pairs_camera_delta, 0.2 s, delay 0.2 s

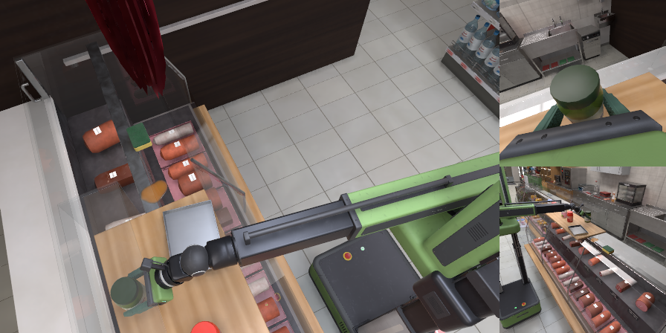R -328 351 1006, -77 49 41, -27 -83 48, 75. Camera 2312, -2 -49 -87

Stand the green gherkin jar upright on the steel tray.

position x=+44 y=-52 z=+27 rotation rx=+0.1 ry=+1.5 rz=+2.8 grip=-10
